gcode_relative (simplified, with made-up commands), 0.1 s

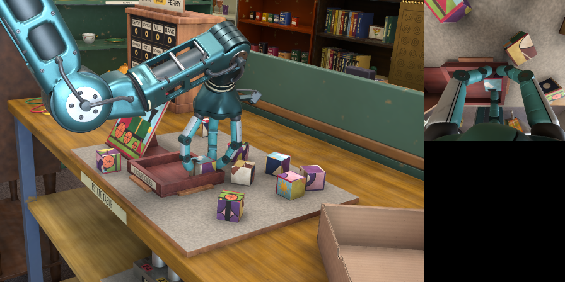R 464 174 52, -4 -1 -100, -15 -99 1, 37, tips 0 -14 152, 12 7 152, -46 27 153. Base. Camera 241 -718 406, 23 92 -33, 97 -22 4

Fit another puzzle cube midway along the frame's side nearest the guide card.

G91 G1 X0.4 Y1.4 Z7.0 A0.0 B0.0 C0.0 S37.6
